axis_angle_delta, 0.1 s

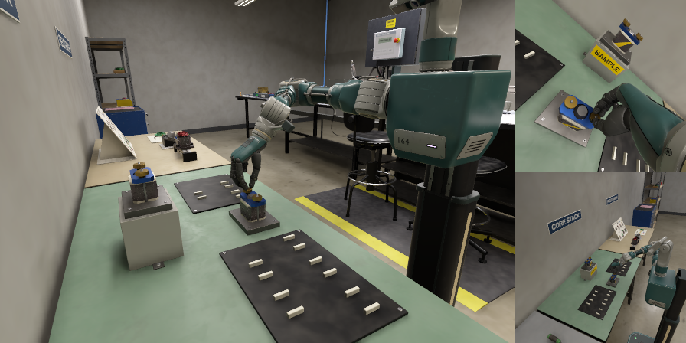R 449 -257 99, 0 0 -100, 100 -2 0, 6, tips 15 36 125, 23 57 125, 7 58 125, -10 40 66, -21 39 60. Base. Camera 780 460 390, -43 -85 -31, -89 46 -3

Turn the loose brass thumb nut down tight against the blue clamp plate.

position: -0.2 0.1 -0.8; rotation: -0.03 0.03 -1.00 26.5; gripper: 0.9; thumb: 0.0 0.1 0.0; index: 0.0 0.3 0.1; middle: -0.1 0.1 0.1; ring: 0.0 0.0 -0.1; little: 0.0 0.0 0.0
